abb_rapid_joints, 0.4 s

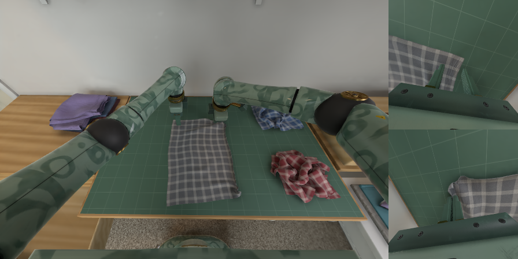R joints 86 19 -97 72 91 -79 -11, 611 -99 830, 26 1 -96, -96 -5 -27, 2. L joints 70 -2 -46 43 76 -115 -18, 615 73 828, 0 0 -100, 100 5 0, 42. Torso joints 296. Base. Head 0 52. Camera 159 0 1324, 62 0 -78, 0 -100 0
T_ROB_R: MoveAbsJ [86.4,18.6,-97.1,72.1,91.1,-79.0,-11.0], vmax, fine, tool0;
T_ROB_R: g_MoveTo 1.8;
T_ROB_L: MoveAbsJ [69.8,-2.4,-45.6,42.7,75.9,-114.9,-18.1], vmax, fine, tool0;
T_ROB_L: g_MoveTo 41.6;
Set_torso [295.6];
Set_base [0.0,0.0,0.0];
Set_head [0.1,51.6];

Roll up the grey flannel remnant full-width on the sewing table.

T_ROB_R: MoveAbsJ [86.4,18.6,-97.0,72.1,91.0,-79.0,-11.0], vmax, fine, tool0;
T_ROB_R: g_MoveTo 3.7;
T_ROB_L: MoveAbsJ [71.4,-4.7,-46.1,34.6,73.9,-109.6,-23.4], vmax, fine, tool0;
Set_base [0.0,0.1,0.0];
Set_head [0.1,51.7];
